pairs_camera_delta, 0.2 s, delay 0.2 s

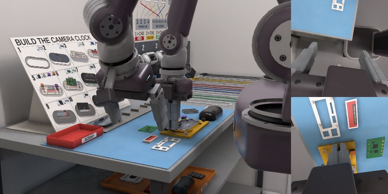R 72 74 998, 0 98 21, -89 -9 44, 5. L -14 43 731, 22 76 61, 89 10 -44, 94. Base. Camera 1089, 0 -98 -20

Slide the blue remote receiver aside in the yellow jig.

R: position x=-1 y=+10 z=+0 rotation rx=-0.3 ry=+0.0 rz=+0.3 grip=-5 | L: position x=+0 y=+0 z=+1 | base forward=+0 left=+0 turn_left=+0.0
